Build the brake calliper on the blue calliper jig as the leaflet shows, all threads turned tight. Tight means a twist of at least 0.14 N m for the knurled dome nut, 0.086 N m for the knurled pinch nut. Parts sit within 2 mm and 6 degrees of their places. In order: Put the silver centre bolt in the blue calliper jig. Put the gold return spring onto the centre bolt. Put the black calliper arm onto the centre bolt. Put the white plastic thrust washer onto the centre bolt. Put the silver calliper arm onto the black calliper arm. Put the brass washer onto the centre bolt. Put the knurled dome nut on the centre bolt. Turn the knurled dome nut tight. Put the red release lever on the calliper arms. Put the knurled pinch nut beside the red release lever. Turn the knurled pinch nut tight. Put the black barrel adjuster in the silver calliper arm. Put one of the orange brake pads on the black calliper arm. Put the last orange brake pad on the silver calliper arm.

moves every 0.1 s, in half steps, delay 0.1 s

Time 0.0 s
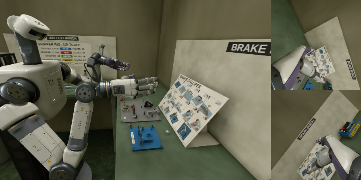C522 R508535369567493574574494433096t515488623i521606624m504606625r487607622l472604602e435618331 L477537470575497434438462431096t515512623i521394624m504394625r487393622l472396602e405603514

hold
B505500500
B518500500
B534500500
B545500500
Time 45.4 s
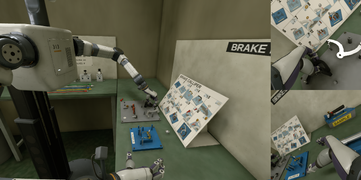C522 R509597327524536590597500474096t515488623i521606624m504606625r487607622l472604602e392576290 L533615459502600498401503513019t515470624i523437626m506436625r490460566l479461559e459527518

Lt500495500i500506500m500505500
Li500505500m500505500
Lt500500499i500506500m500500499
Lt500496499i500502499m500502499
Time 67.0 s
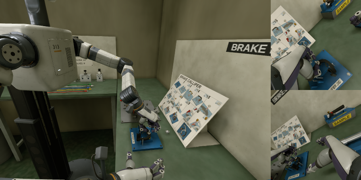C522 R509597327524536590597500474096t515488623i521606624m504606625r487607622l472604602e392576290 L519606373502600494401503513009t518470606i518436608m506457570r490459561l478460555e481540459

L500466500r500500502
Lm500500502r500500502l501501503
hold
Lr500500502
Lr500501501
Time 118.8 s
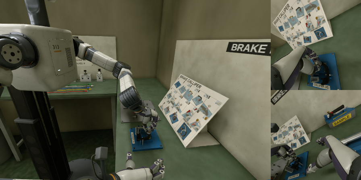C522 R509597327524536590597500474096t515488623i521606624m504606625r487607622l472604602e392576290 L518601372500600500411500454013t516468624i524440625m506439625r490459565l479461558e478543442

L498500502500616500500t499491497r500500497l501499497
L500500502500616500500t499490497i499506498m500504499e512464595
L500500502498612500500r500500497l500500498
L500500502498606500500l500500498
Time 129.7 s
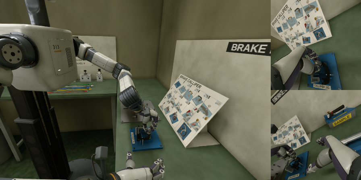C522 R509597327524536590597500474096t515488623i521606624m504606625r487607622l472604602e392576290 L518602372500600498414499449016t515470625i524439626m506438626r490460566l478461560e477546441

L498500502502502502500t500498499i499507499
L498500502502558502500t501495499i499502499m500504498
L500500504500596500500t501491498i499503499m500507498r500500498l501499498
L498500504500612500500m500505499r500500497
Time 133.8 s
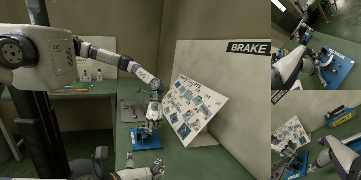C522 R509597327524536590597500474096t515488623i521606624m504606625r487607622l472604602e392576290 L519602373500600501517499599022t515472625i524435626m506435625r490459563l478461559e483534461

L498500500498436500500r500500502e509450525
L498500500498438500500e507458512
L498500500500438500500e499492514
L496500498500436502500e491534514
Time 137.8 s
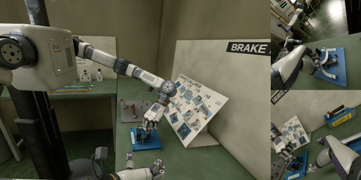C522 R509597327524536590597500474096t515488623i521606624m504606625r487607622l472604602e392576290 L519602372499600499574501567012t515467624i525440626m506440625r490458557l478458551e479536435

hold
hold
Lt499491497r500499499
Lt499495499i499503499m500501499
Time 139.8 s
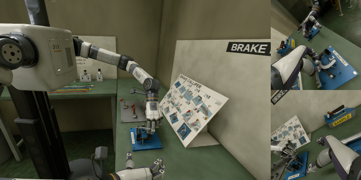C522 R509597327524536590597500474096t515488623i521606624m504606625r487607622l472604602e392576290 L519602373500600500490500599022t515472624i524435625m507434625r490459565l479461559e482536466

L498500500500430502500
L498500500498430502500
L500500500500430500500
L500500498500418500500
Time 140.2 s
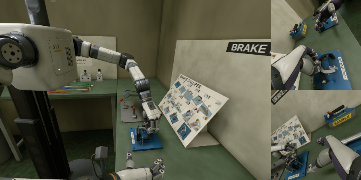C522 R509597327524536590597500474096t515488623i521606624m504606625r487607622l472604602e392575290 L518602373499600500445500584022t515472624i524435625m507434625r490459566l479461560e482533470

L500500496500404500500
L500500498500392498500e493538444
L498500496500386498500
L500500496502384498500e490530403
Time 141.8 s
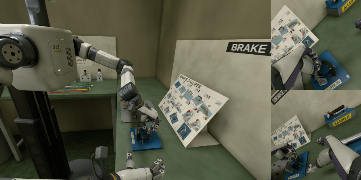C522 R509597327524536590597500474096t515488623i521606624m504606625r487607622l472604602e392576290 L518602372500600501401500512013t516466623i523438625m506438625r490460563l479461557e480541454

L500498502498610502500l500500498
L500500502500600502500r500500497l500500498e507460545
L502500500498586500500
L502500500498574500500t499492498r500499497l500499498
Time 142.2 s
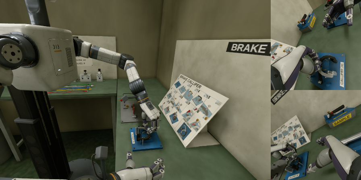C522 R509597327524536590597500474096t515488623i521606624m504606625r487607622l472604602e392576290 L518602373500600501433499575013t516466624i524438625m507438625r490460560l479461554e482534468

L502500500498568502500
L502500500500566502500
L502500500500566500500r500499498l500499498
L502500500500568500500
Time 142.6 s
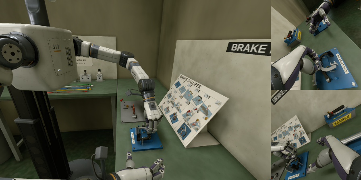C522 R509597327524536590597500474096t515488623i521606624m504606625r487607622l472604602e392575290 L519602373500600501474499597013t515466624i524438625m507438625r490459557l479459553e483530469

L502500500498576500500e496526462
L502500500498586500500m500505498r499498499
L500500498500592500500
L500500498500590500500
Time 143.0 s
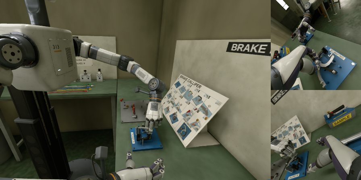C522 R509597327524536590597500474096t515488623i521606624m504606625r487607622l472604602e392576290 L519602373500600500519500598013t515466624i524438625m507438625r490458556l478459551e482535461

L500500498500584500500
L500500498500570500500
L500500498500542500500
L500500500
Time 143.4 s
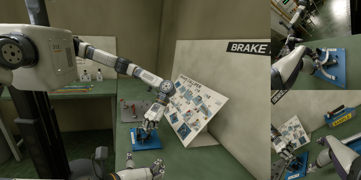C522 R509597327524536590597500474096t515488623i521606624m504606625r487607622l472604602e392576290 L519602372500600499569501572013t515466624i524438625m507439625r490457555l478459551e480536440

L500500502502502498500
hold
hold
Lt499493498i499503499m499504498
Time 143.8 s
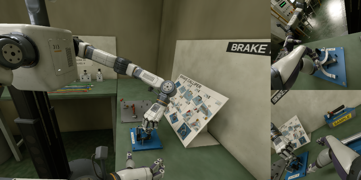C522 R509597327524536590597500474096t515488623i521606624m504606625r487607622l472604602e392576290 L519602372500600500574500567013t515466624i524439625m507439625r490457556l478459551e480535436

Lt500497499i500501499m500502499
Lt500501500i500499500m500499500
Lt500503500i500497500m501497500
Lt500503500i500497500m500497500
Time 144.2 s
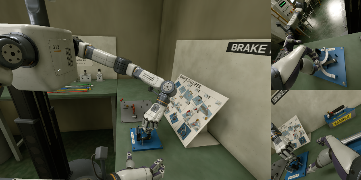C522 R509597327524536590597500474096t515488623i521606624m504606625r487607622l472604602e392576290 L519602372500600500574500567015t515468624i524438625m506437625r490457556l478459551e480535436

hold
L500500500500498500500r500501501l500500501
L502500502500476500500t500501500m500499500r500502504l500500503e511500547
L502500502500446500500t500501500l500501503
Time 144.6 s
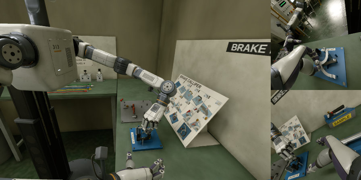C522 R509597327524536590597500474096t515488623i521606624m504606625r487607622l472604602e392576290 L519602372500600500573500568020t515470624i524435625m506435625r490457556l478459552e480535436

L500500504500426500500t500502500r500502506l501502505
L498500502498416500500r500500504l501501503
L498500502498410500500r500500503l500500503e506482603
L496498500498412500500r500500502l500500502
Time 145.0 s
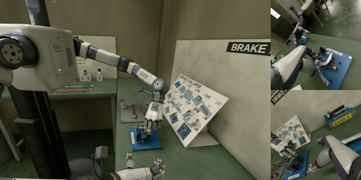C522 R509597327524536590597500474096t515488623i521606624m504606625r487607622l472604602e392576290 L519602373500600501531499595022t515472624i524435625m507434625r490459562l478460557e482536455

L498498500498424500500r500500502e509450555
L498500498498434500500r500500502l501500501
L500500500498438500500r500500502l501500501
L496500500500440502500e503476510
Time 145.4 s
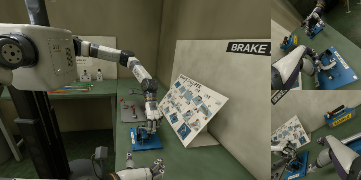C522 R509597327524536590597500474096t515488623i521606624m504606625r487607622l472604602e392576290 L519602373500600500480500598022t515472624i524435625m507434625r490459565l478460558e484528467

L496500500500438502500r500501501e495516514
L498500498500436500500l500501501e487554513
L500500498500432498500
L502500500500416498500
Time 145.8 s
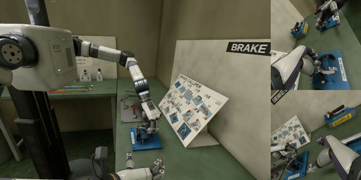C522 R509597327524536590597500474096t515488623i521606624m504606625r487607622l472604602e392576290 L518602373500600500441500581022t515472624i524435625m507434625r490460566l479461560e483529469

L502498498500402500500
L500498496500390500500
L500500496500386500500
L500502498502382498500e486534401
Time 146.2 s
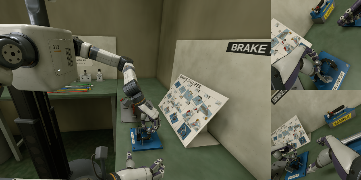C522 R509597327524536590597500474096t515488623i521606624m504606625r487607622l472604602e392576290 L518602373499600499407499536023t515472624i524435625m507434625r490460566l478461560e481538463

L500502498502382500500t500496500i499503500m500505500
L498500496502384500500
L498502498502390502500i500503500m500505500e473510388
L496500498504424500500t500499500i500503500m500505500
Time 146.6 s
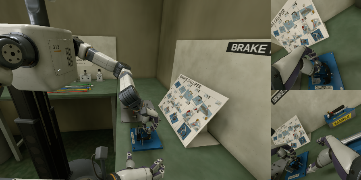C522 R509597327524536590597500474096t515488623i521606624m504606625r487607622l472604602e392576290 L519602372500600499414500450017t515469624i523437625m507438625r490460566l478461560e478545443

L498500500504470500500t500501500i500503500m500500499
L498502502502532500500i500503500m500500499e512490529
L500502502500580502500t501499500i500499500m499503499
L500500504500608502500t501495499i500501500m499505499r500500499l500499499
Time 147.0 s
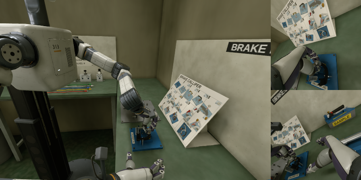C522 R509597327524536590597500474096t515488623i521606624m504606625r487607622l472604602e392575290 L518602372501600500418500443017t515470624i524440625m507438625r490460566l478461560e476544436

L498500504500614500500t501490498i499503499m500506499r500500497l501500497e526474610
L498500504500616500500t500488497i499506498m500506498l501499497
L500500502500616500500m500504498r500500497
L500500502500614502500i499508498m500505498r500500497l501499497e507466583
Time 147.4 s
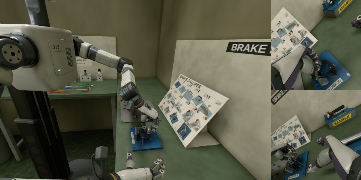C522 R509597327524536590597500474096t515488623i521606624m504606625r487607622l472604602e392576290 L518602372500600501401500517013t516467624i524438625m506441625r490460563l479461557e481539456

L500500502498610502500i499507498
L500500500498594502500t499491497r500500497l500500498e508458539
L500500500498580500500r500499497l500500498
L500500500498570500500
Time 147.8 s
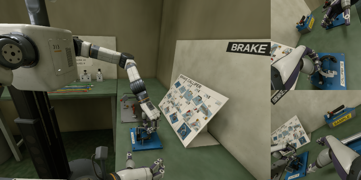C522 R509597327524536590597500474096t515488623i521606624m504606625r487607622l472604602e392576290 L518602373500600501436499577012t516467624i524439625m506441625r490460560l479460554e482532468

L502500502498566502500t498491498r500499497l500499498
L502500502500566502500
L502500500500564500500
L502500498500566500500r500499499l500499499
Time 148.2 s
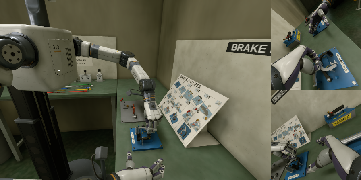C522 R509597327524536590597500474096t515488623i521606624m504606625r487607622l472604602e392576290 L519602373500600501477499597012t516467624i524439625m506441625r490459557l478459552e483529468

L502500500500576500500e488550457
L502500500500588500500
L500500500498594500500r499498499
L502500498500590500500
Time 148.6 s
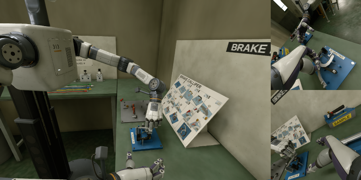C522 R509597327524536590597500474096t515488623i521606624m504606625r487607622l472604602e392575290 L519602373500600500522499598012t515467624i524439625m506441625r490458556l478458551e482538460

L502500498500584500500
L500500500500564500500
L500500502500534500500
L500500502
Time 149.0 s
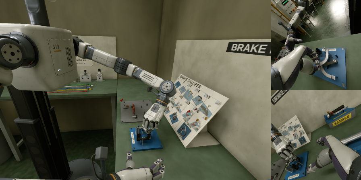C522 R509597327524536590597500474096t515488623i521606624m504606625r487607622l472604602e392575290 L519602372500600499573501568012t515467624i524439625m506441625r490457556l478458551e480537438

hold
hold
Lt499493498i499505499m500504499
Lt500498499i500502499m500501499
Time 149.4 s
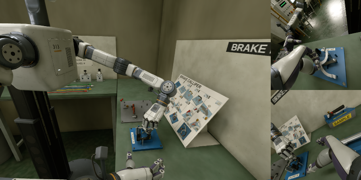C522 R509597327524536590597500474096t515488623i521606624m504606625r487607622l472604602e392575290 L519602372500600500574500567012t515467624i524439625m506441625r490457556l478458551e479536436

Lt500501500i500499500m500499500
Lt500503500i500497500m500497500
Lt500504500i500495500m500496500
hold
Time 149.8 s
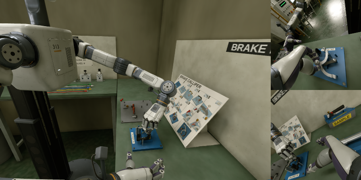C522 R509597327524536590597500474096t515488623i521606624m504606625r487607622l472604602e392575290 L519602372500600500574500568017t515470624i524437625m506439626r490457556l478458551e479536436

Li500499500m500498500
hold
L500500500500496500500m500498500r500501502l500501501
L502500500500470500500r500502504l501502503
